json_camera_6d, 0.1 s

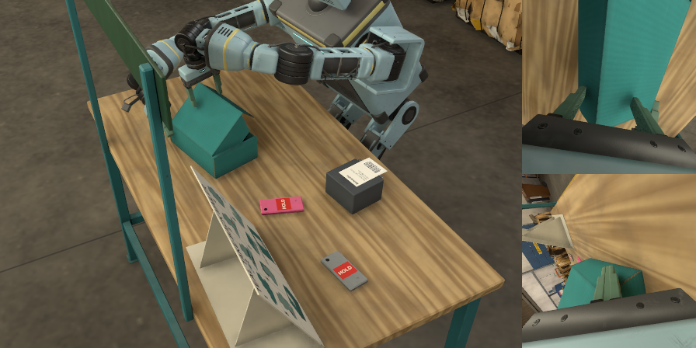R -289 -130 1905, 47 87 -16, -31 32 89, 0. L -167 -239 1862, 16 70 69, -82 48 -30, 80. Base. Camera 1172, -3 -77 -64
{"right": {"position": [-0.289, -0.130, 1.905], "rotation": [-0.831, 0.368, -0.418, -0.306, 0.325, 0.895], "gripper": 0.000}, "left": {"position": [-0.167, -0.239, 1.862], "rotation": [0.544, 0.525, -0.654, -0.824, 0.480, -0.300], "gripper": 0.080}, "base": [0.000, 0.000, 0.000]}

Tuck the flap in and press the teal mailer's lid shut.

{"right": {"position": [-0.282, -0.120, 1.907], "rotation": [-0.830, 0.369, -0.419, -0.306, 0.327, 0.894], "gripper": 0.000}, "left": {"position": [-0.170, -0.237, 1.862], "rotation": [0.546, 0.526, -0.652, -0.824, 0.478, -0.304], "gripper": 0.080}, "base": [0.000, 0.000, 0.000]}
